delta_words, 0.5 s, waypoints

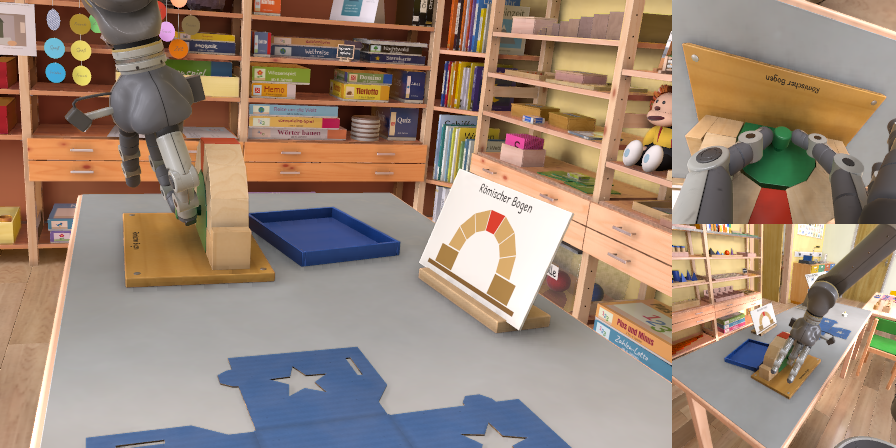R -187 238 889, 23 96 12, -47 0 88, 22, tips 0 -26 175, 30 124 157, 0 19 178, -30 125 157. Base. Camera 1041, 2 28 96, 100 -7 0

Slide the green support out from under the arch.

R left 7 near 2 tipaway 0 close 18t500507498i500493507m500488496r500491507 B500500500
